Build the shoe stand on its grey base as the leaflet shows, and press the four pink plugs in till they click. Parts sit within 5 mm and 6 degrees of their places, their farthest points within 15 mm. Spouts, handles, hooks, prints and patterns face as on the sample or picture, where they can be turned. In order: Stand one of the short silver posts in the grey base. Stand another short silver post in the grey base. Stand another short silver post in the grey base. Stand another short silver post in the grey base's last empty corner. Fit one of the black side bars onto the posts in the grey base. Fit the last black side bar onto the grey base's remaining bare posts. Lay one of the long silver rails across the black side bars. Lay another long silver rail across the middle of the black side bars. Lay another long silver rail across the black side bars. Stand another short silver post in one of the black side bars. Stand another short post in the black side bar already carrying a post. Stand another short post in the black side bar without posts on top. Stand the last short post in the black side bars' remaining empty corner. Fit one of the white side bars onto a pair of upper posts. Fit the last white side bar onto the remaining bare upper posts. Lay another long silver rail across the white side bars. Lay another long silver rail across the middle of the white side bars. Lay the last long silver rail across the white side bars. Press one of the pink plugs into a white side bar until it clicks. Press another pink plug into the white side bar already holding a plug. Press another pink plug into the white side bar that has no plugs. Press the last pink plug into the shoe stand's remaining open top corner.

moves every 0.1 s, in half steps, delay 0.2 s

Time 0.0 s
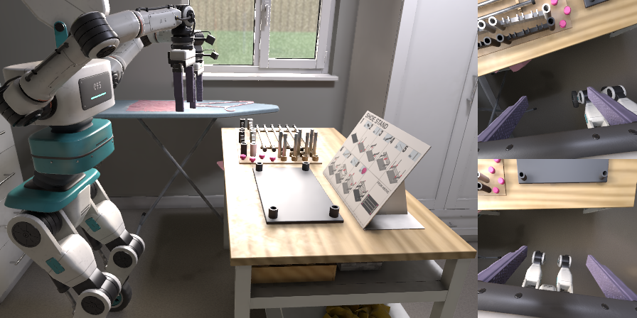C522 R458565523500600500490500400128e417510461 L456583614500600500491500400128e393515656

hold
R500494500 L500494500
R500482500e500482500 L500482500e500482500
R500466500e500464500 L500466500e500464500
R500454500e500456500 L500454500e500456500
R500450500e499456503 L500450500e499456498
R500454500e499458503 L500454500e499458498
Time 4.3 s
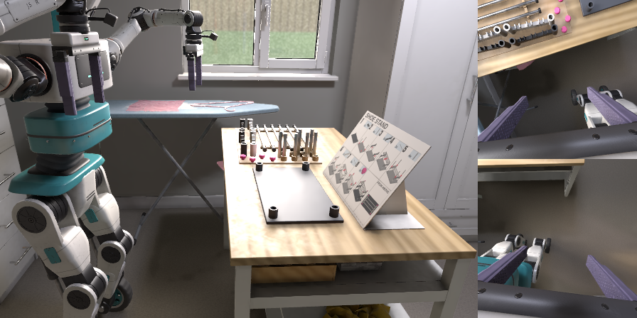C522 R406552460500600500490500400128e369514402 L455565618501600499492499400128e390499658

L490496534498496496500e472514516
L488498535497496497500e471520518
L488500533497498497500e471522518
L488504533497498497500e471526518
L486506529495498498500e472532520
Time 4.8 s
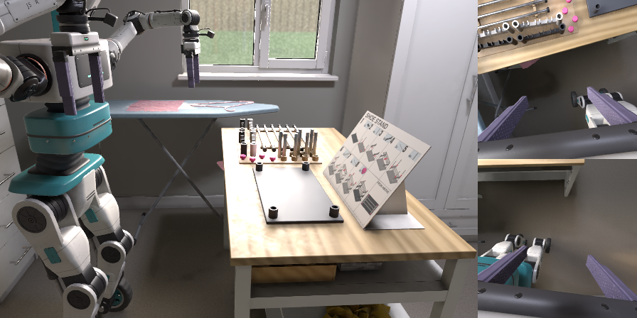C522 R406552460500600500490500400128e369514402 L452564627505600496495497400128e383504663

L485508526494500496500e473536520
L488512522492502497500e475540519
L487516516493504499500e481542516
L489520511493506499500e486544514
L494520500490508497500e493552514
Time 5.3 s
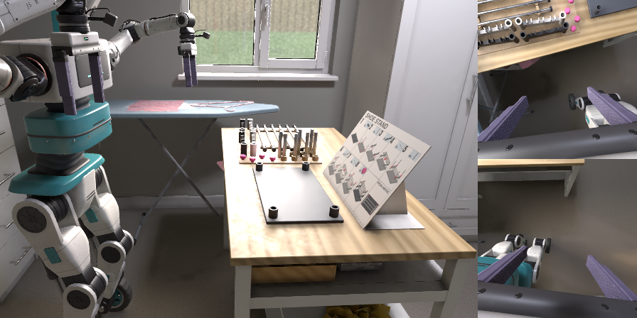C522 R406552460500600500490500400128e369514402 L449567634508599489494490401128e375516669

L496520491488508498500
L499522481487508499500e507554508
L502520473487510499500e511552506
L505516465487512499500e523548504
L508512456486510502500e532548498
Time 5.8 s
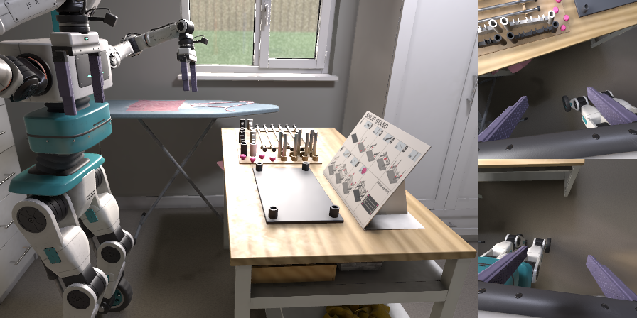C522 R406552460500600500490500400128e369514402 L448573630508597477485478403128e376530671

Re500500500 L509508449486510503500e539544495
L510502444488512503500e543536493
L513494441490514502500e548526491
L512492439490516502500e550518486
L512488439494516500500e553514482
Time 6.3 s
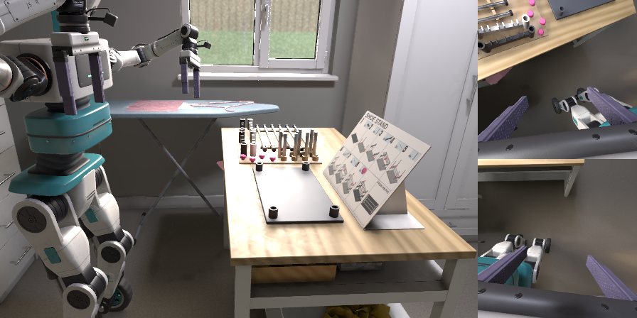C522 R406552460500600500490500400128e369514402 L451575616502594465475467409128e387541669

L508486441498516501500e554504480
L507482443501516502500e553492481
L507480448503518501500e550482480
L506478452506518500500e549478478
L504476457508516499500e547474477
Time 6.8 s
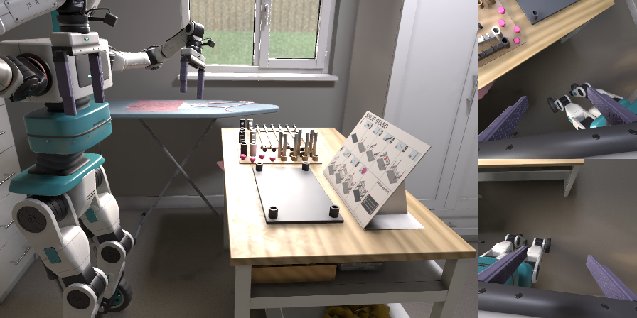C522 R406552460500600500490500400128e369514402 L453570599495593464461465415128e402541664

Re500500500 L502476462510514498500e540470475
L502476467512512497500e537464474
L500476474514510497500e530462477
L500476478515510494500e525458477
L501478482515510494500e522456476
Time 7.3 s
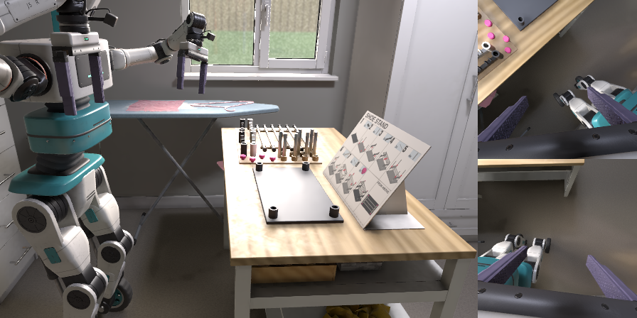C522 R406552460500600500490500400128e369514402 L454564589493597475449475417128e413532656

L501478487514506497500e517456478
L501480491514504497500e513460479
L500482494514504497500e511464480
L500482496513504495500e507466484
L501484497511502495500e505470485
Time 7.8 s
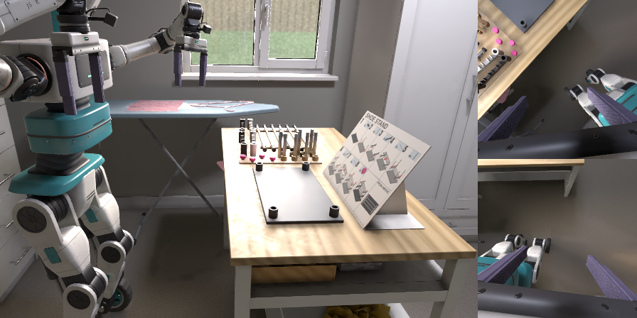C522 R406552460500600500490500400128e369514402 L454558586496599490443490418128e418520650

L499488498509502496500e502474488
L500490500507502497500e499478492
L500490500506500498500e501482491
L500494500504500498500e501490493
L500496500
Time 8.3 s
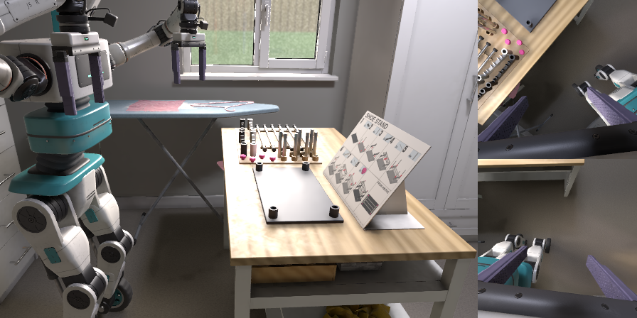C522 R406552460500600500490500400128e369514402 L454554586500600499442499419128e418513647

L500498500502500499500
L500500500
hold
hold
L496512521500498500483e480498519
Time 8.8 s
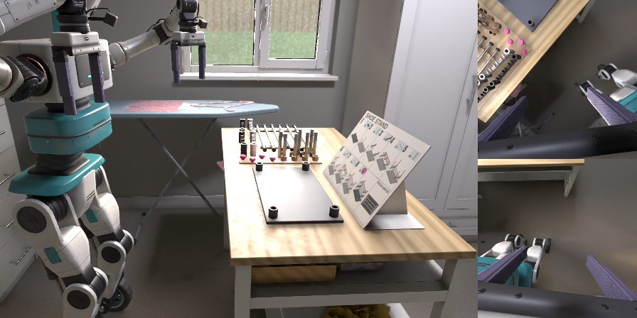C522 R406552460500600500490500400128e369514402 L454554586500600500442500419128e419512647

L490526545500498500460e463506537
L486536566498496501460e453526549
L485544580500496500460e447540554
L483548585500496500460e441546552
L481548586501494502460e439544547
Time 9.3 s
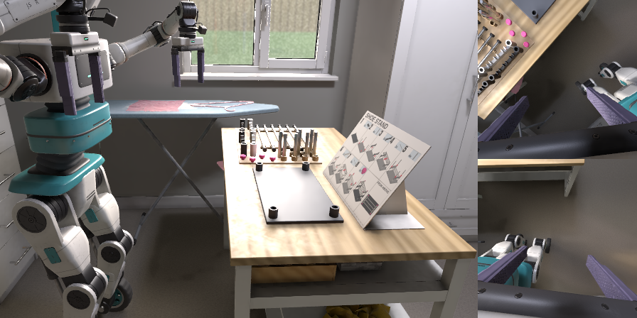C522 R406552460500600500490500400128e369514402 L451561599500600500444500417103e409517657

L482548587501494502460
L484548587500496500471
L484548587502496499500
L484548587502494499500
L484548587500494500500
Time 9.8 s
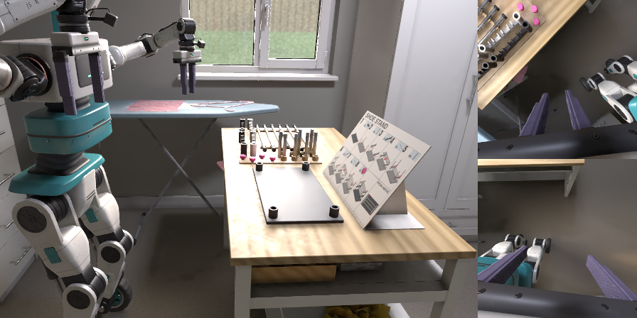C522 R406552460500600500490500400128e369514402 L446575624500600499448499415036e390530668

L484548587500494500500
L482548587503496501500
L481548586503496501500
L483548585502494499500
L484548587502494499500e454524499
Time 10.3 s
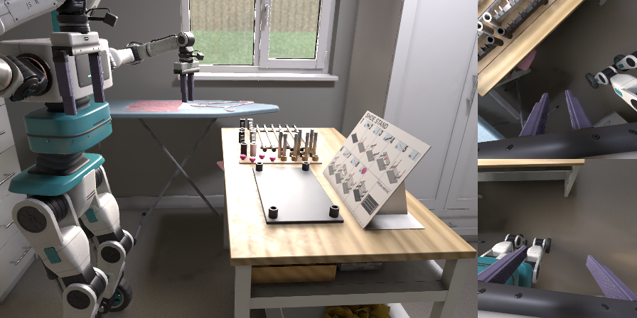C522 R406552460500600500490500400128e369514402 L441589648499600499452499412036e373538672

L483546585500496500500
L484542578500496500500
L486536562502496499500
L492524544502496499500
L496512523
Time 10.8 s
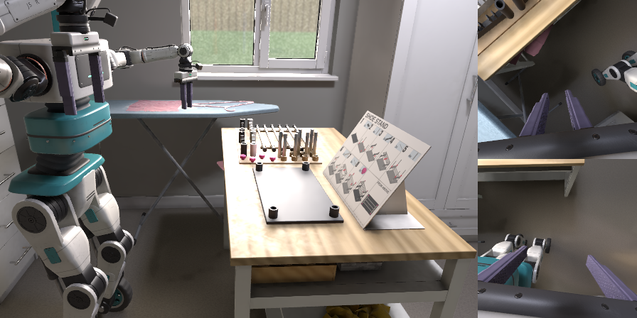C522 R406552460500600500490500400128e369514402 L437601670500600499456499410036e363543672

L499504507
hold
hold
hold
B501500499
B507500493
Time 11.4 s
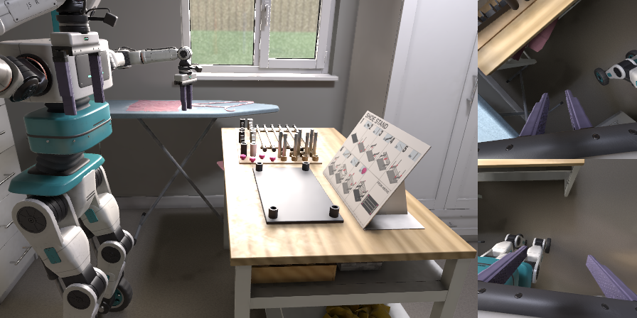C522 R406552460500600500490500400128e369514402 L437603673500600500457500410036e362543672

B518500482
B530499469
R506502498 L507502497 B541498457
B550498448
B557497442
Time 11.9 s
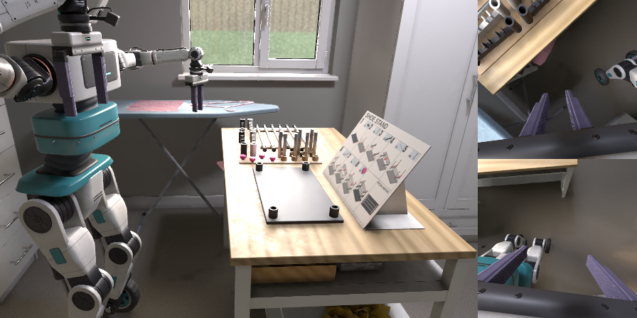C522 R411552453500600500481500402128e369514399 L461603662500600499449500414036e386543668

L502500499 B561497438
R499500498 B562496436
B560496438
B555497443
B548498450
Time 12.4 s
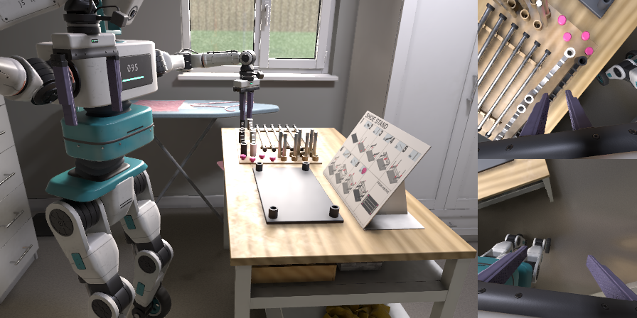C522 R423552433500600500458500409128e368514390 L521603625499600500430499429036e450542648

B540498458
R498500501 B529499469
L496498502 B517500482
hold
R500498504 L496500506
